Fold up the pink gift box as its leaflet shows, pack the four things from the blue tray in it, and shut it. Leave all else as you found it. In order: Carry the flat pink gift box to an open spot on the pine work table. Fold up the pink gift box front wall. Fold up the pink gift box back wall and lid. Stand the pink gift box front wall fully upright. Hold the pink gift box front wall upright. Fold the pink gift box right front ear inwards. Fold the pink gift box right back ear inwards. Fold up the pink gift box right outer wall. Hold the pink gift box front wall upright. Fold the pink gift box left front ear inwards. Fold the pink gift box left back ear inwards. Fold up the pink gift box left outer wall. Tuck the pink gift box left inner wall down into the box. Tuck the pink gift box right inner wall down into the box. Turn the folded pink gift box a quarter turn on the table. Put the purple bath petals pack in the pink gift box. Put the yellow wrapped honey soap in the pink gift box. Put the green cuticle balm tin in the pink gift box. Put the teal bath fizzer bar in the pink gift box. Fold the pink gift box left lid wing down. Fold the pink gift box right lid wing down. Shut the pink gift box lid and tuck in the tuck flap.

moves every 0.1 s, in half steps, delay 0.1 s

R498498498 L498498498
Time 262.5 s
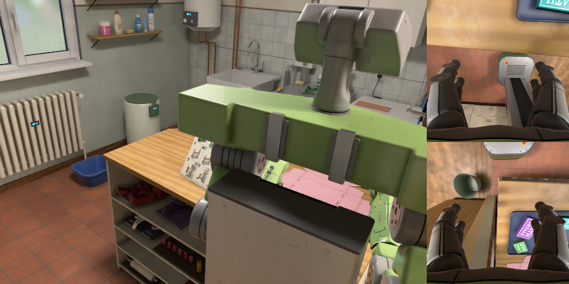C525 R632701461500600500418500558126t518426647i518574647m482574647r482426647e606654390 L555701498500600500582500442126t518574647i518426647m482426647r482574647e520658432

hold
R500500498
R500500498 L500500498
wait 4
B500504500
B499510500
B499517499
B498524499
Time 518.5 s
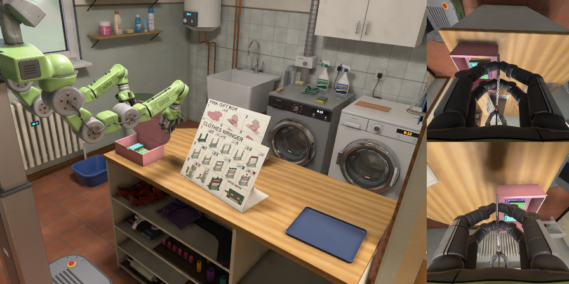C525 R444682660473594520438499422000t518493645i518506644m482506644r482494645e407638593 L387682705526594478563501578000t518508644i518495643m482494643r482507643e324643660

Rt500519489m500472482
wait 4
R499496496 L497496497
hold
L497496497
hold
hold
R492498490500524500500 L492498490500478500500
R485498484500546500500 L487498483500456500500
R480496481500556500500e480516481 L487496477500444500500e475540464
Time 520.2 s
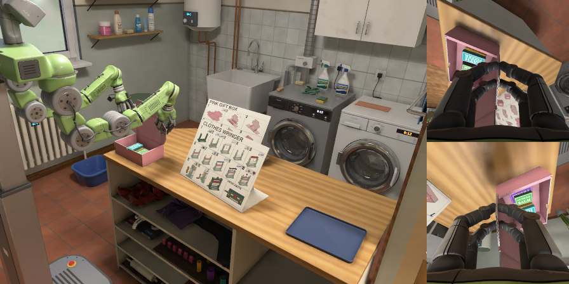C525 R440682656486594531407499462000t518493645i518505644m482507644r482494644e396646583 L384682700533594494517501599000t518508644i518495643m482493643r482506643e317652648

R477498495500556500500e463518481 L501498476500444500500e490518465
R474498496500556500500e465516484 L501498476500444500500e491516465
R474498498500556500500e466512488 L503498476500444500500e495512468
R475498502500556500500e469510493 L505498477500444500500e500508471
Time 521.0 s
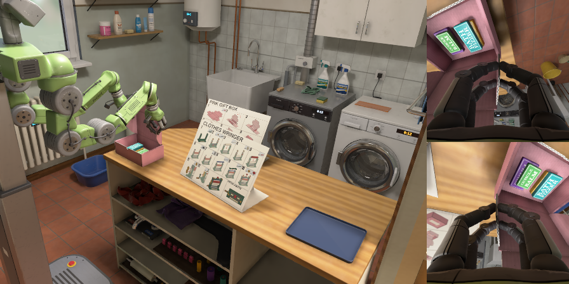C525 R432682656514594530409500542000t518493645i518505644m482506644r482494645e382651578 L386682692526594520440500580000t518508644i518495643m482493643r482506643e317656635

R479500512500554500500 L514498483502446498500
R478502507505550497500 L508502481505450495500
R475506501512542492500 L503508476510458490500
R474514488520528486500 L494514472519472482500
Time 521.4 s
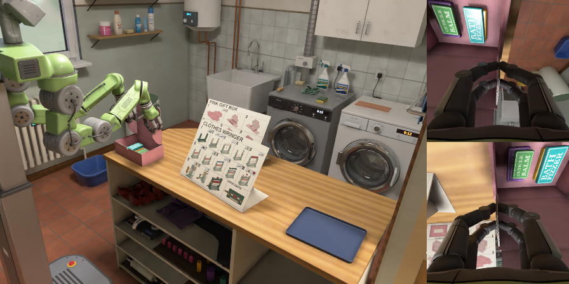C525 R429682658524594525428500569000t518493645i518505644m482507644r482494644e379650579 L389682690519594529417499555000t518508644i518495643m482493643r482506643e319656632

R472518477527514481500 L484518470524486477500
R473522473530506478500 L478522468528494476500
R475526474530500476500 L478524470530500476500
R479528475530498474500 L479528475532502477500
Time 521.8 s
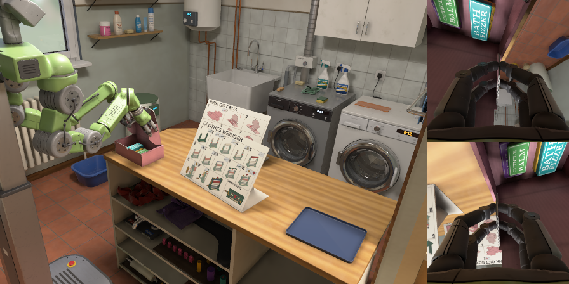C525 R423685654541583538438494579000t518493645i518505644m482506644r482494644e368662562 L386686684528583548410506543000t518508644i518495643m482494643r482507644e305668620

R483532476529496474500 L481530477532504477500
R485534476527494473500 L482532480532506478500
R485534476527492473500 L482532481534508479500
R489536477525490471500 L481532483535510481500
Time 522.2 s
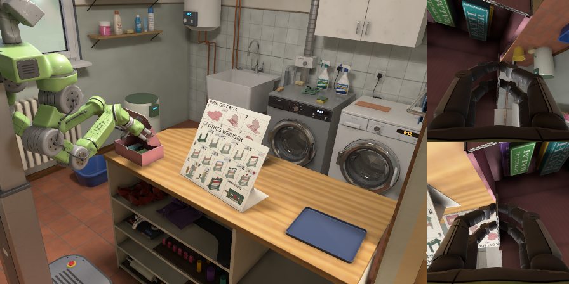C525 R421690651552567553435490576000t518493645i518505644m482507644r482494644e362668548 L383690681540567562412510546000t518508644i518495643m482494643r482507644e292674613

R492536480521486470500 L482532488534514485500
R496532481513482468500 L481528492532518493500
R500528482509482471500 L485522495531520497500
R499518487504488482500 L491514496521514499500
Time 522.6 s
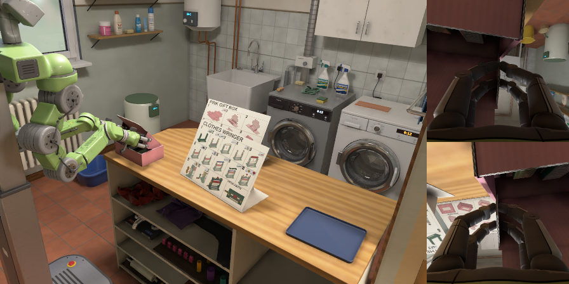C525 R419695647558547567427494568000t518493645i518505644m482507644r482494644e357672533 L380696679552547571418506556000t518508644i518495643m482494643r482507644e276678607

R499510494502494492500
hold
hold
Li500523486m500525485
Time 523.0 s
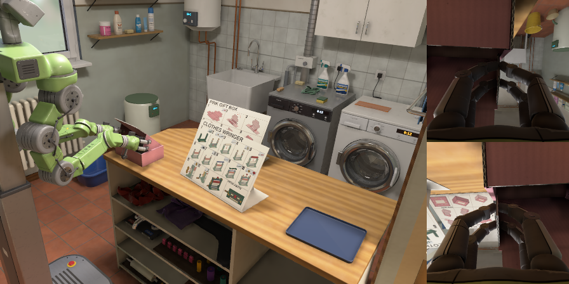C525 R419697646558540571423498564000t518493645i518505644m482506644r482494645e355673529 L378698678557540572421501562000t518508644i518495643m482494643r482507644e272679605

Rt500522487i500469478m500467477r500533477 Lt500487493i500518490m500519489r500480488
Rt500525484i500465474m500464473r500536473 Lt500496498i500506497m500507497r500493497
Ri500465473m500463472r500537472 Lt500501500i500499500m500499500r500501500
Lt500501500i500499500m500499500
Rt500525484 L500498500t500501500i500499500m500498500r500501500
Lt500502500i500498500m500498500r500501500
Lt500506500i500492500m500493500r500507500
Lt500510501i500489502m500490502r500511501
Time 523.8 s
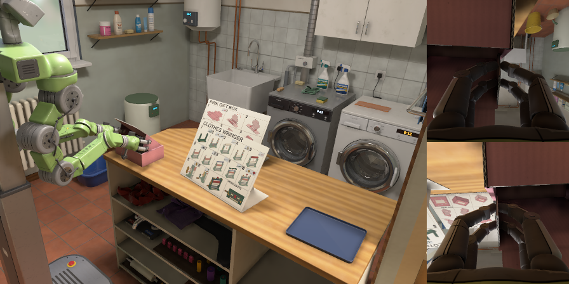C525 R419697646558540571423498564000t518493644i518505644m482506644r482494644e355673529 L379698678557540572421501562003t518511644i518493643m482491644r482510645e272679605

Lt500510502i500489503m500490503r500510502
Lt500505501i500492502m500493502
Lt500501501m500496501
Li500498501
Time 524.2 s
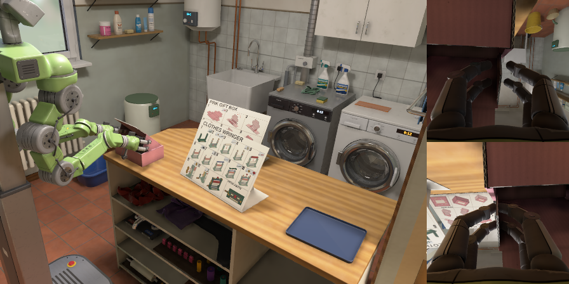C525 R419697646558540571423498564000t518493644i518505644m482506644r482494644e355673529 L379698678557540572421501562025t518522646i518481646m482481646r482520646e272679605

hold
Li500499500r500501500
Lm500499500
hold
L497498497t500501500i500499500m500498500r500501500
L482488480
L467476458t500503500i500498500m500498500r500502500
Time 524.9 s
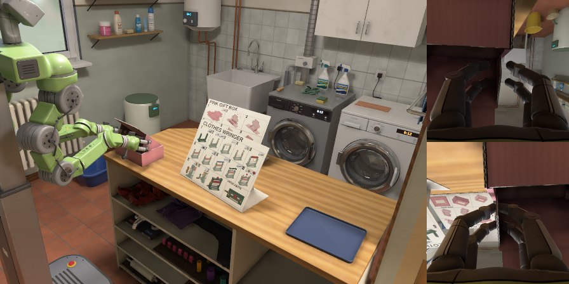C525 R419697646558540571423498564000t518493644i518505644m482506644r482494644e355673529 L378697678557540572421501562028t518522646i518478646m482478646r482522646e272679605

L454466440500500502500r500502500
L449460435501502504500
L466458443505514522500
L485458456510528539500
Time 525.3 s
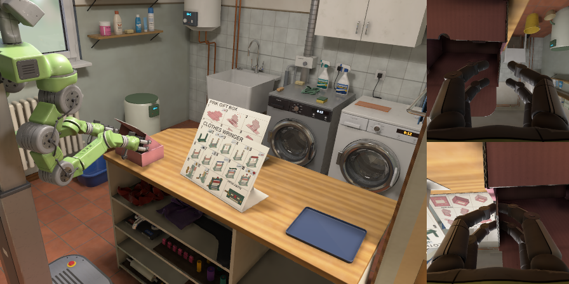C525 R419697645558540571423499564000t518493644i518505644m482506644r482494644e355673530 L369689664557543570424496565032t518524646i518476646m482476646r482524646e259674605

L504460466513536550500
L509460469514538555500
L511460470514538556500
L511462470513538558500
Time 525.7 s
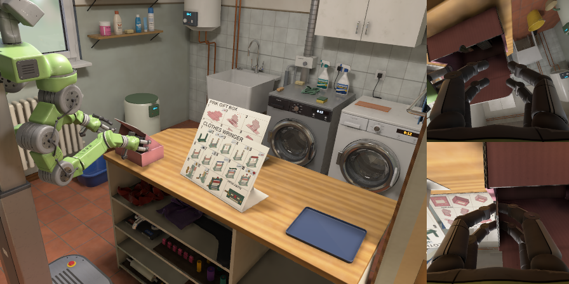C525 R419697645558540571423499564000t518493644i518505644m482506644r482494644e355673529 L370681657555558560451464579032t518524646i518476646m482476646r482524646e264671606

L512462472513540558500
L512462472512540556500
L514462473512538556500e583482515
Rt500519489i500472481m500470480r500530480e500500500 L518464475514540556500e585476513
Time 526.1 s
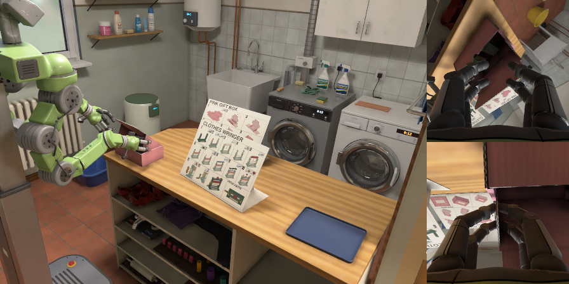C525 R419697645558540571423499564000t518493644i518505644m482506644r482494644e355673529 L371675652546572553488446583032t518524646i518476646m482476646r482524646e274668609

Rt500507497i500489495m500489495r500511495 L532470485515544553500
Rt500499500i500501500m500500501r500500501 L548478498514546546500
Rt500499500m500501500r500499500 L568488516510548535500
Rt500499500i500501500m500501500r500499500 L576500526507546524500
